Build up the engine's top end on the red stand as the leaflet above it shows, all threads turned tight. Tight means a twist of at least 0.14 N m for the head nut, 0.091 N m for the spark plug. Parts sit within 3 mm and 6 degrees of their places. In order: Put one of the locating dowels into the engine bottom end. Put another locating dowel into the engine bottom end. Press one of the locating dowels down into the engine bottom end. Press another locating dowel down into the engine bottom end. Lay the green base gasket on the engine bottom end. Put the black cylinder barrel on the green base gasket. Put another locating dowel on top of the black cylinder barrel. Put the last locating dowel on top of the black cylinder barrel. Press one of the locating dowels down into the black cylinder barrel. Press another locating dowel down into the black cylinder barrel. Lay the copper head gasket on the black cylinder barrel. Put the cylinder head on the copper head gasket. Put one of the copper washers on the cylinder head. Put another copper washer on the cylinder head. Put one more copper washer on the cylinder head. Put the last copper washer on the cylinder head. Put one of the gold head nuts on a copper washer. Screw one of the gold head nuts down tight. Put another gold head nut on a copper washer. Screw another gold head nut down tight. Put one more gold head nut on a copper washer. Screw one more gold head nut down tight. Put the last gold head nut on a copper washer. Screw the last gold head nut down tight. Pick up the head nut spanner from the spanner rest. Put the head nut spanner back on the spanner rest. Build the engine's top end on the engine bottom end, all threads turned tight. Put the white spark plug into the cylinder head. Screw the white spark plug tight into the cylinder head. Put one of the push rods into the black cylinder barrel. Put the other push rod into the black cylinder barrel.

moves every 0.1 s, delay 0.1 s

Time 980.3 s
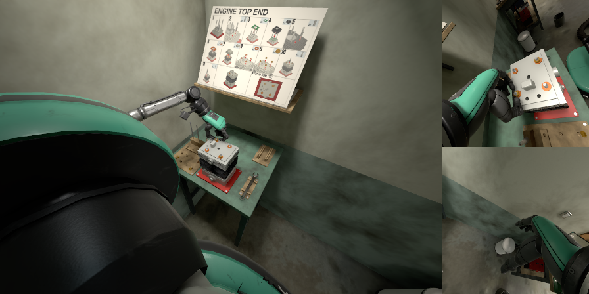C545 R644537223501600500568499573096t515488623i521606624m504606625r487607622l472604602e601550154 L493615373499600500405499531010t518471606i518435607m506457574r490460566l478461559e417561322 E543545

hold
hold
Le501505499
Le505515496
Le509525493
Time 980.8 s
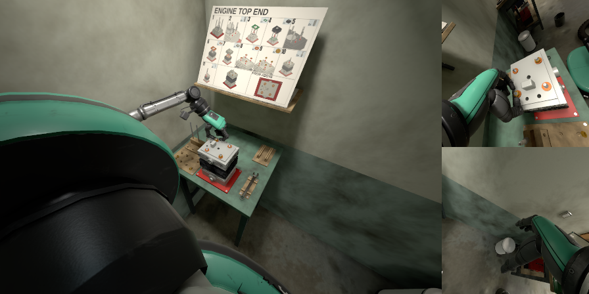C545 R644537223501600500568499573096t515488623i521606624m504606625r487607622l472604602e601550154 L493615373499600500405499531010t518471606i518435607m506457574r490460566l478461559e417561322 E543545

Le512529491
Le515530491
Le516527492
hold
